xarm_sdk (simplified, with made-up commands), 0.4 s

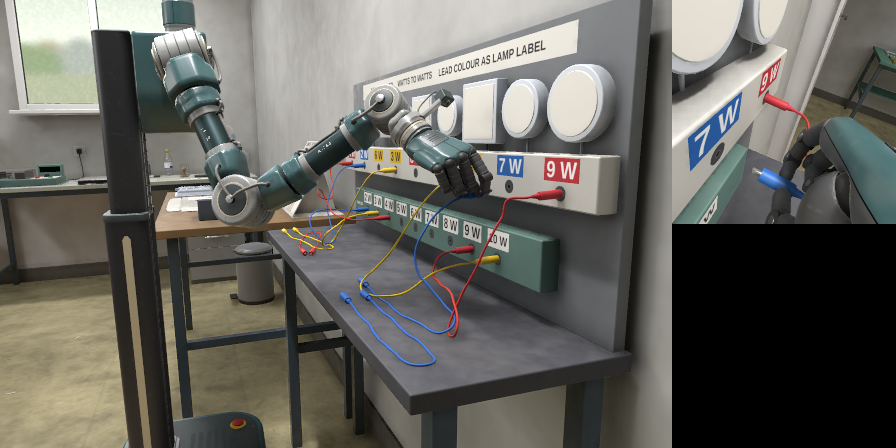R 523 -554 976, 42 -12 -90, 9 -98 18, 1, tips 18 35 106, 20 57 108, 6 45 63, -10 43 56, -22 42 51. Base. Camera 124 -1269 1085, 22 96 -18, 97 -23 -3
arm.set_servo_cartesian([523.0, -553.6, 976.2, 169.0, -23.6, 9.7])
arm.set_gripper_position(10)
arm.move_thumb(18.4, 34.5, 105.8)
arm.move_index(20.0, 56.5, 108.2)
arm.move_middle(6.4, 44.8, 62.7)
arm.move_ring(-9.9, 43.2, 55.7)
arm.move_little(-22.0, 42.3, 50.6)
base.move(0.0, 0.0, 0.0)

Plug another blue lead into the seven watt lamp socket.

arm.set_servo_cartesian([532.0, -552.2, 976.9, 168.8, -23.8, 8.1])
arm.set_gripper_position(0)
arm.move_thumb(20.3, 40.2, 103.4)
arm.move_index(20.2, 49.3, 103.8)
arm.move_ring(-10.1, 42.7, 55.8)
arm.move_little(-21.4, 41.4, 51.2)
base.move(-0.1, 0.0, 0.0)
